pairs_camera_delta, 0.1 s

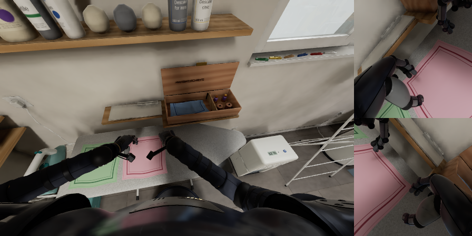R -65 146 667, -1 56 83, -43 -75 50, 49, tips 14 15 124, 24 78 126, 7 79 125, -10 40 66, -22 39 59. L -243 166 652, 1 56 83, -18 81 -55, 49, tips 15 -15 124, 24 -79 125, 7 -79 126, -10 -40 66, -22 -39 60. Base. Head 0 54. Camera 1602, 0 -58 -81

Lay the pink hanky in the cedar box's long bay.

R: position x=-19 y=+15 z=+9 rotation rx=-0.5 ry=+0.0 rz=+0.0 grip=+1 thumb thumb_x=+0 thumb_y=+0 thumb_z=+0 index index_x=+0 index_y=-1 index_z=+0 middle middle_x=+0 middle_y=+0 middle_z=+0 ring ring_x=+0 ring_y=+0 ring_z=-1 little little_x=+0 little_y=+0 little_z=+0 | L: position x=-20 y=+15 z=+9 rotation rx=-0.4 ry=-0.4 rz=+0.3 grip=+1 thumb thumb_x=+0 thumb_y=-1 thumb_z=+0 index index_x=+0 index_y=+0 index_z=+0 middle middle_x=+0 middle_y=+0 middle_z=+0 ring ring_x=+0 ring_y=+0 ring_z=+0 little little_x=+1 little_y=+0 little_z=-1 | base forward=+0 left=+0 turn_left=+0.0
